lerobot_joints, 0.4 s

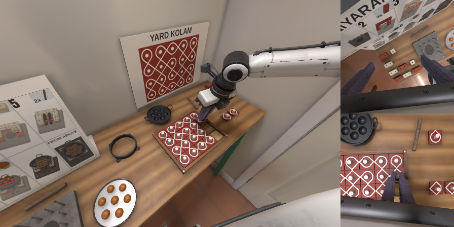R joints 113 58 -119 115 87 -66 46, 477 -259 48, 25 5 -97, 19 -98 0, 10. L joints 31 117 -8 117 123 -100 21, 276 430 238, 0 0 -100, 0 -100 0, 128. Torso joints 328. Base. Head -16 45. Camera 148 -22 450, 68 -19 -71, -27 -96 0
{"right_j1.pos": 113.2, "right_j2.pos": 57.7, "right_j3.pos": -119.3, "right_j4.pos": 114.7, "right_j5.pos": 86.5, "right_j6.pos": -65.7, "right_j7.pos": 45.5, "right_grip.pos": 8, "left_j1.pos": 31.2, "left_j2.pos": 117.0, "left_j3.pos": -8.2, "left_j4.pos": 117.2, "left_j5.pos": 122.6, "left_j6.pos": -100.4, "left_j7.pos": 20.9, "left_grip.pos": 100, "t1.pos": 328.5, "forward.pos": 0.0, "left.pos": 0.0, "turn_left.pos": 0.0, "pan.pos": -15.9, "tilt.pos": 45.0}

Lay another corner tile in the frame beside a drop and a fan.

{"right_j1.pos": 111.7, "right_j2.pos": 57.2, "right_j3.pos": -119.8, "right_j4.pos": 114.8, "right_j5.pos": 84.4, "right_j6.pos": -64.7, "right_j7.pos": 49.0, "right_grip.pos": 0, "left_j1.pos": 31.2, "left_j2.pos": 117.0, "left_j3.pos": -8.3, "left_j4.pos": 117.2, "left_j5.pos": 122.6, "left_j6.pos": -100.4, "left_j7.pos": 20.9, "left_grip.pos": 100, "t1.pos": 328.5, "forward.pos": 0.0, "left.pos": 0.0, "turn_left.pos": 0.0, "pan.pos": -15.9, "tilt.pos": 45.0}
